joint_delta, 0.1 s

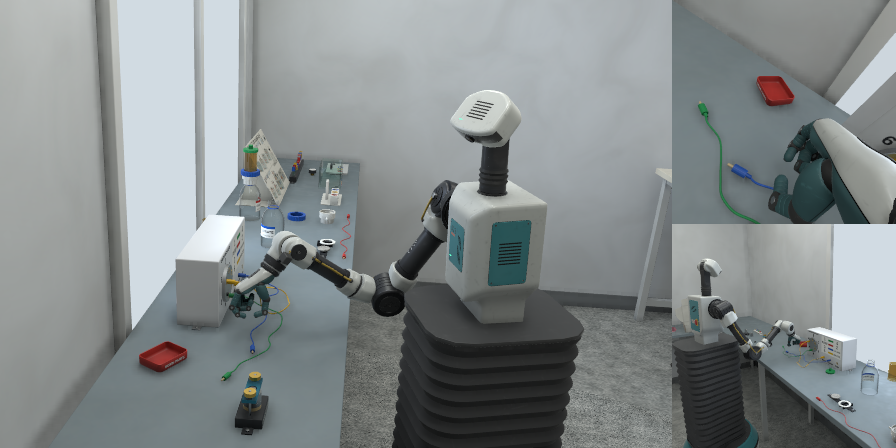R joints 22 15 105 28 -85 13, 542 -243 66, 0 29 -96, 100 1 0, 9, tips 18 30 107, 18 64 108, 6 43 74, -10 40 66, -22 39 59. Torso joints 318. Base. Camera 687 1400 896, -21 -93 -32, -98 20 5

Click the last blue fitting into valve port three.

R495480497478506497505t500496500i500503500m500501500r500500499l500500500 B500500500
